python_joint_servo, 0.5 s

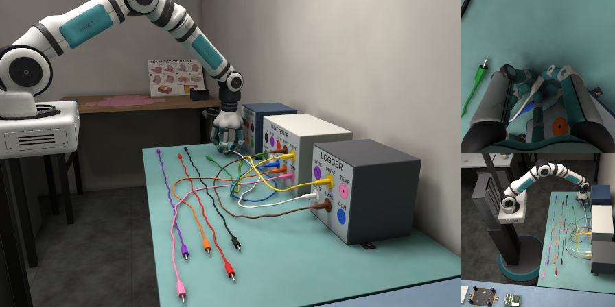R joints -17 53 81 8 46 23, 655 212 17, -2 10 -99, 98 -20 -4, 32, tips 0 -24 147, 22 -7 146, 14 20 146, -14 19 147, -23 -7 146. Torso joints 666. Base. Camera 217 -1003 393, 33 90 -29, 94 -35 -1
arm.servo_j([-0.301, 0.917, 1.407, 0.140, 0.806, 0.404])
arm.gripper.move(0.032)
arm.move_thumb(0.000, -0.024, 0.147)
arm.move_index(0.022, -0.007, 0.146)
arm.move_middle(0.014, 0.020, 0.146)
arm.move_ring(-0.014, 0.019, 0.147)
arm.move_little(-0.023, -0.007, 0.146)
torso.move(0.666)
base.move(0.000, 0.000, 0.000)

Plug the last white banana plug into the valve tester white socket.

arm.servo_j([-0.309, 0.922, 1.401, 0.140, 0.805, 0.412])
arm.gripper.move(0.020)
arm.move_thumb(0.000, -0.017, 0.147)
arm.move_index(0.016, -0.005, 0.147)
arm.move_middle(0.010, 0.015, 0.147)
arm.move_ring(-0.012, 0.017, 0.147)
arm.move_little(-0.017, -0.006, 0.147)
